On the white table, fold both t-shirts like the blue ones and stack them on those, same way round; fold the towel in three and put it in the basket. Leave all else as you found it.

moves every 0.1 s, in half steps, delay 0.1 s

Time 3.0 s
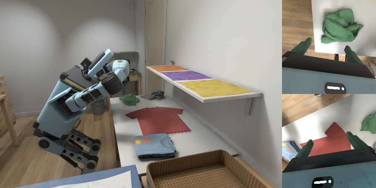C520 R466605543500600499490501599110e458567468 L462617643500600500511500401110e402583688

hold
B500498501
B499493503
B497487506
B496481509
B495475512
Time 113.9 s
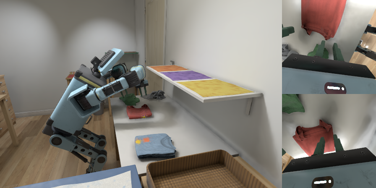C520 R505626583520598495597481518029e483571509 L466626577531595497406529481027e452577656

R502500501500500500500
hold
R501502498500500500497 L501502498
R504506488502500501500 L507506488503500502500
R509510479505500504497 L513510480506500505496
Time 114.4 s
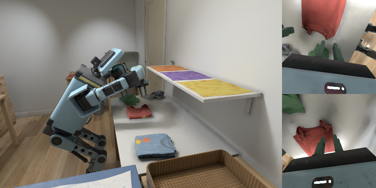C520 R505627582520598495597481518026e484571508 L466627576530595498406529482027e453577655

R510514475509500505500 L515514474508500503500
R510516475509500505497 L516516472508500503494
R510518475508500506500 L515516474509500505500
R510518475508500506497 L514518475510500503497
R510522477509500505500 L514522475510500503500
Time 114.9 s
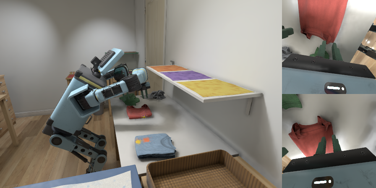C520 R508631575515599503597485517018e485576497 L471631569526596506405527484018e456578643

R509524479511500506497 L514524478509500505497
R508524481511500506500 L512526481509500505500
R508526483511500506497e500518470 L511526483509500505497
R505528486511500506500 L509528485509500505500
R504532488508500506500 L509530489510498503500
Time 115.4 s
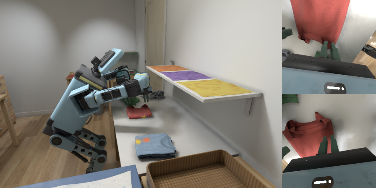C520 R510638570509599513598489515012e486582488 L474638564522597515404524486012e459582633

R505540491507498508500 L508538493509498505500
R505546494507498508500 L506546495506500505500e506518476
R504546495507498508500 L505544494506500505500
R500538497507500508500 L502536497506500505500
R499522504504500505500 L499522504
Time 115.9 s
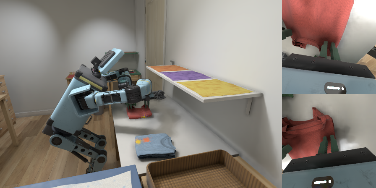C520 R511650568502598519599495516012e487590484 L475649562517596522403520487012e460587627

R497508513498500503500 L499508514497500500500
R495500529494500501500 L497500530496500499500
R494500541496500499500 L493500542494500498500
R493498548496500499500 L490500548493500499500
R493500548493500499500 L491498551493500499500
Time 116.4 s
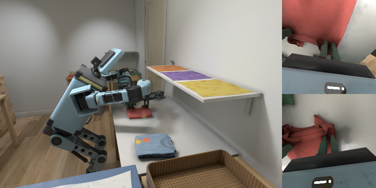C520 R509650577501599516599497516012e489590493 L474650571518597518403520487012e460588638

R493502545490500497500e503488561 L492500547491500498500
R494504541487500497500e499482563 L493504542488500499500
R495504539487500497500e498488564 L493506538486500499500
R495506536485500496500 L495506536484500498500e481508564
R493506535484500498500 L495506536484500498500
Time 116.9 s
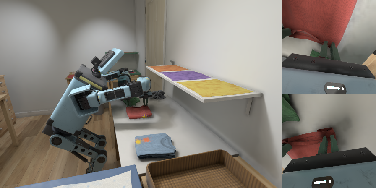C520 R508652588503600504598496517012e489587511 L472651583519598507403520484012e456589656

R495502536484500498500 L493504538484500498500
R493504538482500497500 L492504537484500498500
R493502538482500497500 L493500535482500497500
R495500526485500496500 L495498526487500497500
R497496513491500495500 L497496513491498498500
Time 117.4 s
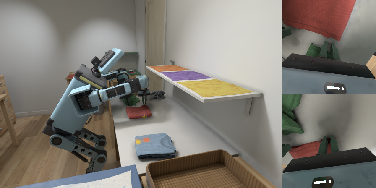C520 R506652598506599488598496517012e485587529 L470652592522597492404521481012e448594673

R499486504498498493500 L498488503494498498500
R496478502501498493500 L496478502500500497500
R496468502501500493500 L493470502
R497462500501500493500 L494464501500500497500
R496460499502498494500 L496462502500500497500
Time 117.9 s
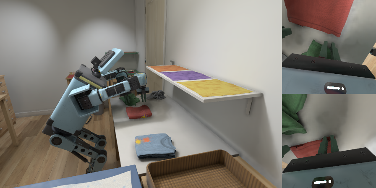C520 R505645598512598487598490518012e484582529 L469645593525596490405522480012e446591675

R494462501501498496500 L496464502501500498500e493470499
R497476500 L498476499e497480498
L498492499e501496496
L500500500
hold
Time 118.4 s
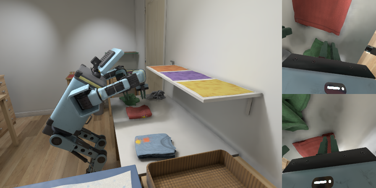C520 R505640598514598488597488519012e483579529 L469640593525596490405523480012e445587675

R501502498500500500504 L500502497498500499504
R509506489494502501500 L496504489494500498500
R516510479489502504504 L490508480490500500508
R518514476485502506500 L490512474487500500500
R518518476482502507505 L489516471483500499505
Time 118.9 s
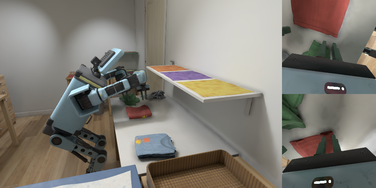C520 R507642595511597481598492518020e483581530 L467642589526595484405522479020e446590675

R516522479482502507500 L491520475483500499500
R513524480482504507500 L493522479483500499500
R508526483484502505500 L496524482486502499500
R503528490488502503500 L499526489488500499500
R501530493493500499500 L501528493493500499500
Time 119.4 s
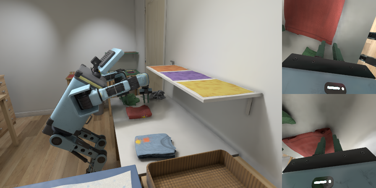C520 R510649590506594466599500517025e482586536 L466648584527592471405520476025e445598677

R502530494496500499503 L501530496496500499503e499516504
R501530496 L501530496496500499500
R501528498498500499500 L500526497
R500516500498500499500 L501516498
R500504500498500499497 L500506500
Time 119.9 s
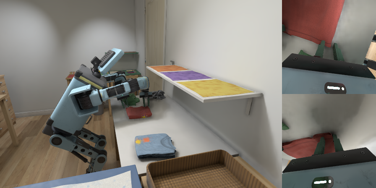C520 R510656589506593463599500517028e483590537 L466655583527591468405520475028e445602677

R500502500500500500509
hold
hold
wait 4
L501502498
hold
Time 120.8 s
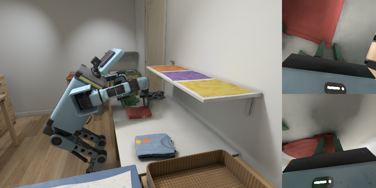C520 R510656589506593463599500517027e483590537 L466655583527591468405520475028e445602677

L501502498
L501504498
R500502500500500500497 L503504500498500499496
hold
R498504499500500500493 L503502500500500500496
R498502499 L504502501
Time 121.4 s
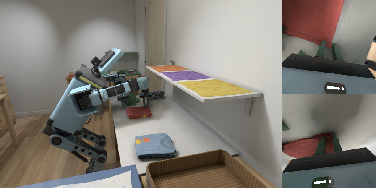C520 R510656589506593463599500517020e483590537 L466655583528590467405520475020e445603678

R498502499500500500496 L504500501500500500496
R497502500 L504502501
R497502500500500500497 L503502500500500500496
L503502500
R498502499500500500497 L504502501500500500497
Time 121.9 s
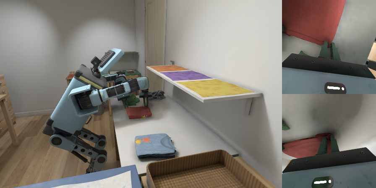C520 R510656589506593463599500517013e483590537 L467656583527591468405520475012e445603678

L504502501
R497502500500500500495 L506502499500500500495
R496502499500500500495 L507500501
R496502499 L504500501
L504502501
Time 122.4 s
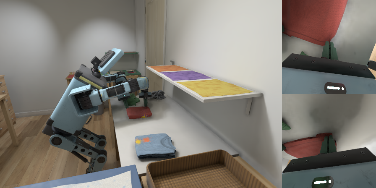C520 R509656589506593463599500517003e483590536 L468656583527591468405520475002e445603678

L503502500
L501502498500500500490
hold
hold
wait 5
R500486497502498497500 L498484499
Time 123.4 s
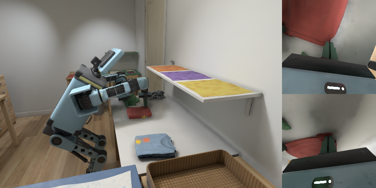C520 R509656589506593463599500517003e483590536 L469656583528591468405520475002e445603678

R499468494505496494500 L500466497503500500500
R499458492506498492500 L499458494506500499500
R497456490506498492500 L500456490506500499500
R499454484506498492500 L504454485505500496500
R500452477508498493500 L504454478505500496500
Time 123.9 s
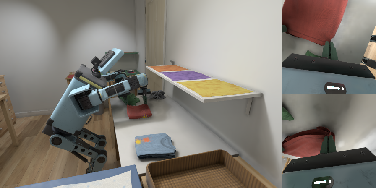C520 R508645586514594468598492519002e484581529 L469645581529591471405522476002e448596674

R502452471506498495500 L505452474507498498500
R503452467506496495500 L506452466508498499500
R501452463508496493500 L507452462507500498500e518456448
R502454458508498493500 L506454459507500498500e515456448
R505458458508498493500 L506458459507498498500e512458449
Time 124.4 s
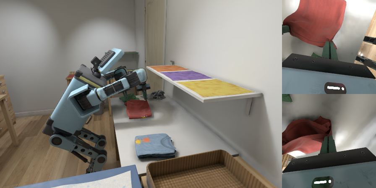C520 R509632576520595476597485521002e484573514 L470632571530593478406525477002e452584661

R505462458506498495500 L507464458506498499500
R505466458507500498500 L507466458506500499500
R506468456507500501500 L507468455506500499500
R506472454507500501500 L508472453508500499500
R507472452506500499500e488486443 L508472453
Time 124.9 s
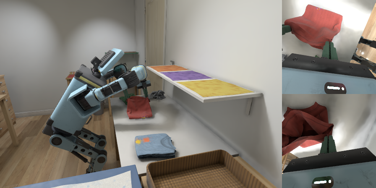C520 R511623564523596483596481520002e482569498 L472622559531594484406527478002e455576645

R507476452506500499500 L508474453506500499500
R507478452504500501500 L508478453506500499500
R510482452506500502500 L508482453506500499500
R508484453506500499500 L510484455506500499500
R509486456506500499500 L509486456506500499500
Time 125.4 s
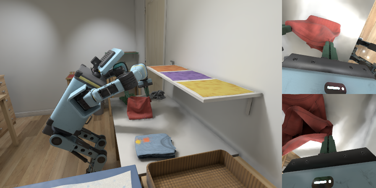C520 R513617551523597488596480520002e479568483 L474617546531595489406528479002e455572629

R507490462 L507488462504500501500
R506494476502500501500 L504494478503500500500
L502498494
hold
R499500502 L500500500
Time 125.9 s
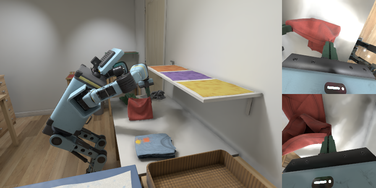C520 R514615546522597490596480519002e478569478 L475615541531595492406529480002e455571622

hold
hold
hold
R500500500
hold
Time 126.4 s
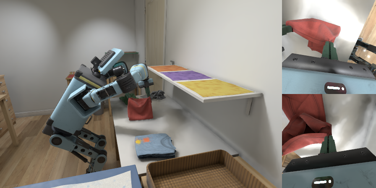C520 R514615546522597490596480519002e478569478 L475615541531595492406529480002e455571622

hold
hold
R500500500501500498500
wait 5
R499506514497500500500 L499506514497500500500e499498517
R497512530e507494531 L496514528
